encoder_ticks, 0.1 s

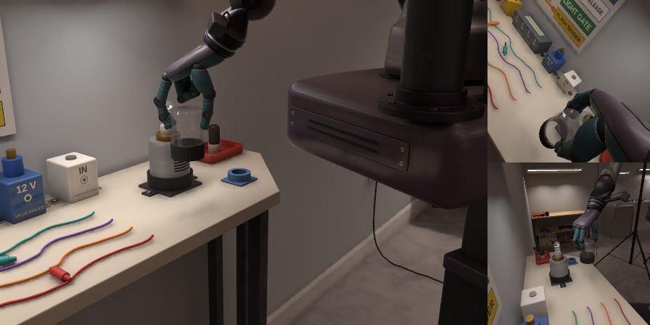R joints 14 35 29 124 -52 -8 15, 454 158 163, -1 0 -100, 71 71 -1, 48, tips 15 15 124, 24 78 125, 6 78 125, -10 41 57, -21 41 52. Torso joints 773. Camera -376 526 386, 82 -48 -31, -50 -86 0
2203,2444,2377,3454,1459,1963,2216,48,15,15,124,24,78,125,6,78,125,-10,41,57,-21,41,52,773

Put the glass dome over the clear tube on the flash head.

2453,2545,2674,3411,1350,2145,2165,33,19,57,110,22,55,120,5,57,119,-10,42,57,-21,41,52,773
